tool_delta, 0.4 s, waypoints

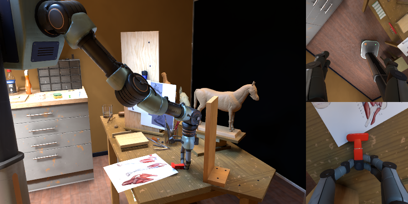R 142 551 973, -6 100 0, -2 0 100, 16, tips 0 -13 145, 12 19 146, -12 21 146. L -687 35 1292, 0 100 0, 90 0 -43, 126, tips 0 75 145, 12 -74 147, -12 -74 147. Camera 1353, 0 25 97, 100 1 0

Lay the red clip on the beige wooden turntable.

R484509480501500500486t500520489i500482493m500482494 L501501500
